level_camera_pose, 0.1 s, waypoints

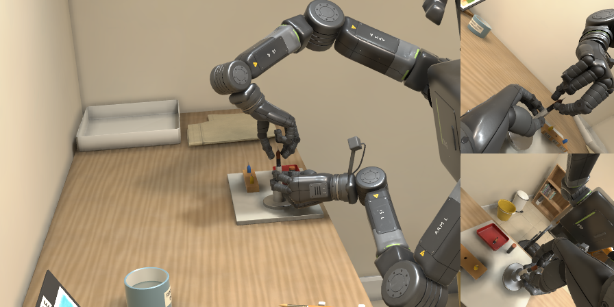R 73 601 1672, 0 100 0, 96 0 27, 17, tips 14 32 124, 23 64 125, 7 63 125, -10 41 61, -22 40 55. L 78 658 1667, -56 9 83, 83 0 56, 6, tips 16 -35 124, 24 -56 126, 6 -57 125, -10 -43 56, -22 -42 51. Base. Camera 741, -2 34 94, 100 6 0
R518650668500600500596500527017t500500500i500500500m500500500r500500500l500500500 L519665667444509583583500556006t500500500i500500500m500500500r500500500l500500500 B500500500

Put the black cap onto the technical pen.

R518650668500600500596500528017t501497500i500501500m500502500r500500501l500500501 L519665667444509583583500556000t504478491i497514494m500509496r500501500l501502501
